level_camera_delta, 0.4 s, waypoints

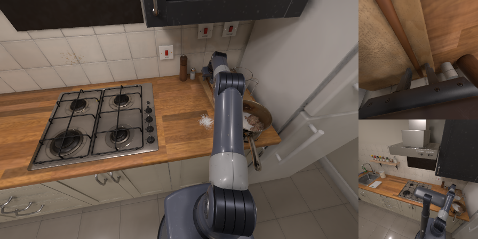R 185 637 841, -8 88 46, -99 -1 -16, 36. Base. Head -10 52. Camera 675, 0 79 62, 100 0 0

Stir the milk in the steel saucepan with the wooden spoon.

R500499500500501500464 B500500500 E502500
